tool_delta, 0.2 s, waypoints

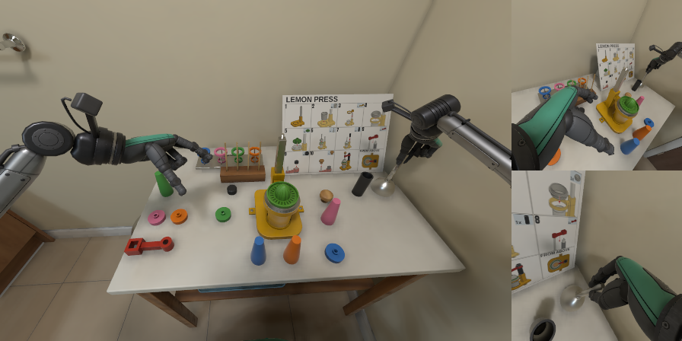R 478 379 463, -1 100 0, 82 1 57, 5, tips 15 36 124, 24 54 126, 7 58 126, -10 40 62, -21 40 56. L -132 282 297, 71 67 -21, -27 -2 -96, 95, tips 15 8 124, 23 -102 125, 6 -102 125, -10 -41 66, -21 -39 60. Base. Camera 522, 1 68 73, 100 -1 0

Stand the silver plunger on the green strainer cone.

R500500479500500500495t502512496i498493497m499493497r500500497l500500498 L500500500500500500499t500500500i500500501m500500500r500500500l500500499 B500500500
